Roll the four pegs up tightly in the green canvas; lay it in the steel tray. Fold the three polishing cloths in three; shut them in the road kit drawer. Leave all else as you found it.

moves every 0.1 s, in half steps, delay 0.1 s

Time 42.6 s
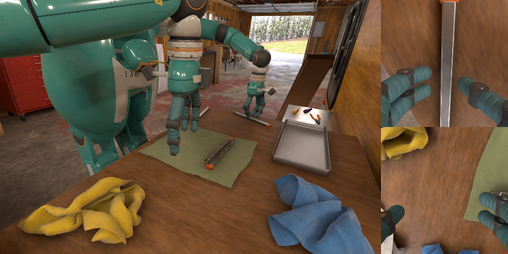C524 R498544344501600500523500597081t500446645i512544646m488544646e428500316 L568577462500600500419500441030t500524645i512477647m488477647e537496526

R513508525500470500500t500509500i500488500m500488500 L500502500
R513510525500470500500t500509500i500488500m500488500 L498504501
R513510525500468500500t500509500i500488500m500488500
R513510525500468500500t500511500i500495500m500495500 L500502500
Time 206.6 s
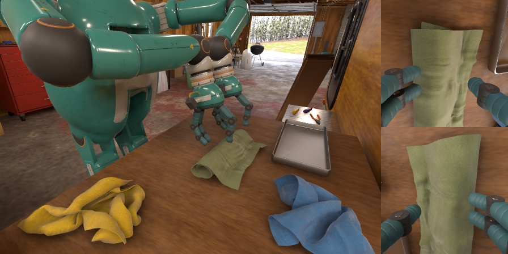C524 R519562375529594482420535549053t500465645i512534646m488535647e451507331 L536563404529594482581466452053t500536645i512466647m488466647e543473476

R494510506499500498500t500503500i500497500m500497500 L493510504498500497500t500497500i500503500m500503500
R487518510496500493500t500506499i500496499m500495499 L485520507496500493500t500494499i500504499m500504499
R484526512495500489500t500502500i500497500m500497500 L484528508494500490500t500497500i500502500m500503500
R485528509493500485500t500505500i500496500m500496500 L485530509492502486500t500495499i500504499m500504499
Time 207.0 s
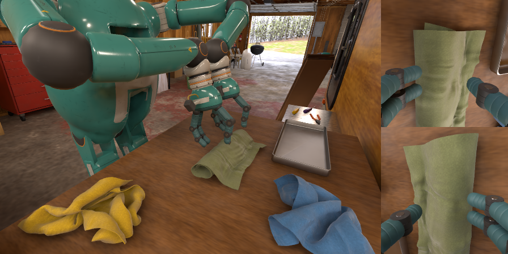C524 R518564376531593480421537548049t500467645i512533646m488533646e450509331 L535565404532593481580463452049t500533645i512468646m488467646e543475475

R488528507488500481500t500499501i500501501m500500501 L488530507488502481500t500501500i500501500m500500501e499526491
R493524504486500478500t500502500i500497500m500498500 L493524504486500478500t500498500i500503500m500503500e500530488
R497522502488500481500t500504500i500497500m500497500 L497522502488500481500t500496500m500503500e499532491
R500522500493500488500t500501500i500498500m500498500 L500522500493500488500t500499501m500502500e500528493
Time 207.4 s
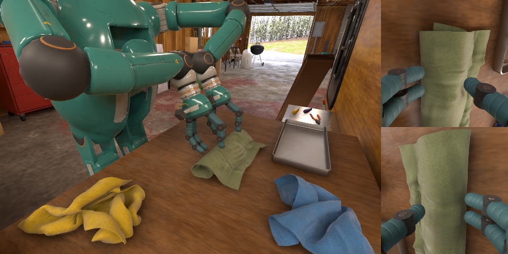C524 R516569377542587474426549545045t500469645i512531647m488530647e448514331 L533570406542587474574451454044t500531645i512470646m488469647e543481474

R508516497498500497500t500505499i500496499m500496499 L507516496495500496500t500495499i500504499m500505499e500514496
R510516494503500505500t500499500i500499500m500499500 L510516494502500503500t500501500i500500501m500500501e499506498
R512510493508500514500i500500501m500501500 L512510493508500514500m500499500e500492500
R510506494513500520500i500501501 L508506495514500522500t500503501i500499501
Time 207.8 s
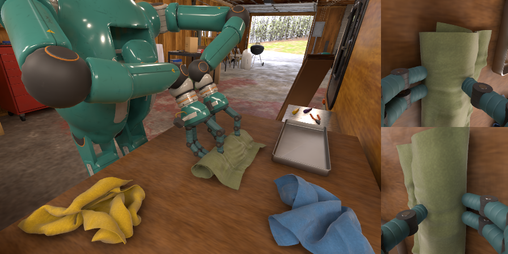C524 R517573377547583471429555543038t500473645i512527646m488527646e448516332 L534574405547583470571444457037t500527645i512473646m488473646e543485473

R508506495515500524500i500501500m500501500 L508508495516500525500m500499500
R508504495516498525500 L507508496517500527500
R507506496516498525500 L507508496516500525500
R507504496515500524500i500499500 L507504496515500524500i500501500
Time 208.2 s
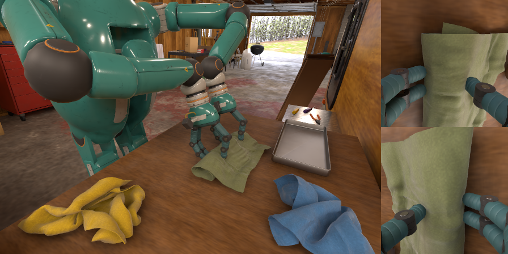C524 R519575375534592479422540548041t500471645i512528647m488528646e449514332 L535576404534592479578460452042t500531646i512472647m488472646e543481472

R507504496514500522500t500504500i500497500m500497500 L505504497515500524500t500495499i500504499m500504499
R505508497514500522500t500508498i500493499m500494499 L505508497515500524500t500491498i500507499m500507499
R503508498515500524500t500511497i500491498m500491498 L503512498515500524500t500488497i500509498m500509498
R502512499516500525500 L500514500516500525500t500486497i500510498m500509498
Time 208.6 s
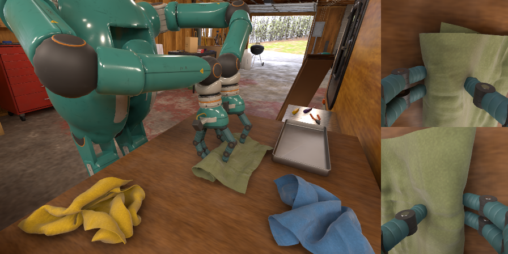C524 R520576375515598491416518551038t500472645i512526647m488527646e452512334 L537577403515598491584483449040t500530645i512473647m488473646e542481471

R500514500516500525500t500508498i500493498m500493498 L501518502516500525500m500509498
R501516502514500522500t500505500i500495499m500495499 L499520503514502522500t500492499i500506499m500505499
R498516501508500516500t500504500i500496499m500496499 L498522504512502516500t500495499i500504499m500503499e495518484
R497514502505500511500t500506500i500495499m500495499 L494520506509500511500
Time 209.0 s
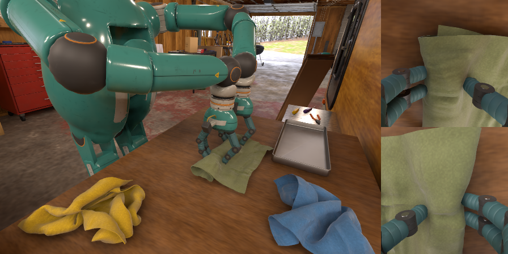C524 R520576375500600501415500552037t500473644i512526646m488527646e456512338 L537577403500600499586500448039t500529645i512474647m488473646e542484469

hold
Rt500507499m500494499 Lm500504500
Rt500509499i500494499
Ri500493499m500493499
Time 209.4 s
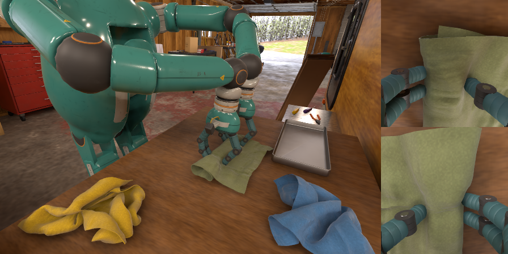C524 R520576375494600504415493552038t500472644i512526646m488527646e457512339 L537577402494600503585506448041t500530644i512473646m488473646e541485467

Rt500510498i500492498m500492498
Rt500511498m500491498
Rt500512498i500491498
Rt500513498i500490498m500490498
Rt500510498i500492498m500492498
Rt500506499i500496499m500495499
hold
Ri500495499
Rt500508499i500494499m500494499
Rt500506499i500496499m500495499 Lt500495500i500503499m500503499
R498512501500500500500t500501501i500501500m500500499 L496516505502500499500t500499501i500499500m500499500
R500510500499500498500t500495501i500505500m500505500 L498516504t500503501i500495500m500495500
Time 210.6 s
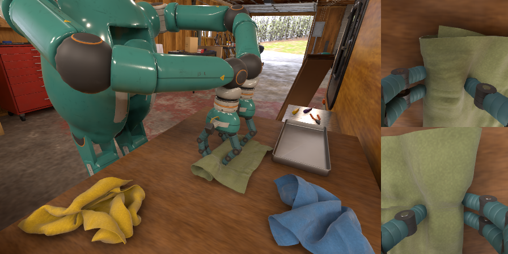C524 R520576375494600504415493552038t500472644i512527646m488528646e457512339 L537577402495600503585506448041t500530644i512472646m488473646e541485467

R502510499498500497500t500494501i500506500m500505500 L499514503499500498500t500504501i500495500m500494500
Rt500494501i500506501m500505501 L499514503i500495500
R499508498t500494501 L500510504t500502501m500497501
R499508498498500501500i500501500m500501500 L499508503503500501500i500499501
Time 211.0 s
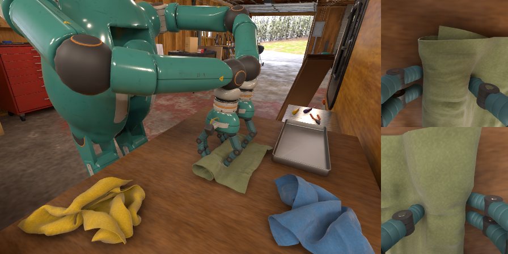C524 R521577375496600503415495552048t500468645i512533647m488533647e457512338 L537579403496600502585504448051t500535645i512467646m488467646e541485467

Rt500495501 Lm500500501
Lt500499500m500501500
hold
Lt500498500i500500499
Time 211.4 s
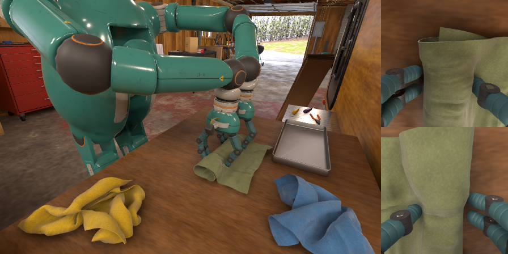C524 R521577375496600503414495552051t500465646i512533647m488533646e457512339 L537579403496600502585505448053t500536646i512466647m488466647e541485467

Rt500498500i500499500 Li500502499m500501499
Rt500509500i500491500m500491500 Lt500491500i500510500m500510500
Rt500512500i500488500m500488500 Lt500488500i500512500m500512500
Rt500512500i500488500m500488500 Lt500488500i500512500m500512500
